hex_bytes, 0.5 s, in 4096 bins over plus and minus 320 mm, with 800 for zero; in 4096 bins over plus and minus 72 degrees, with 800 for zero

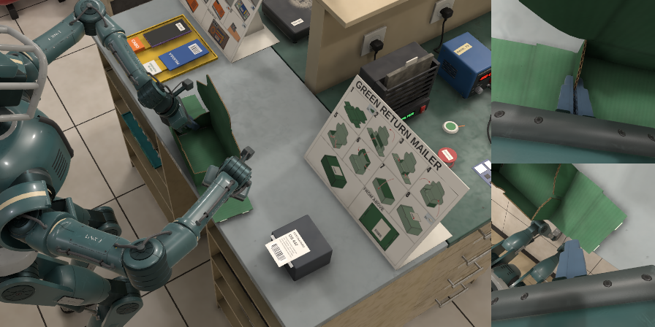R -83 1312 844, -21 91 35, 92 31 -25, 0. L -172 1393 1132, 48 86 19, 38 -1 -92, 3. Base. Camera 2278, -1 82 58, 100 1 0

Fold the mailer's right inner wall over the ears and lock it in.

6D689D8938B6997B79FF38057EB7FB741800793FF2800800800
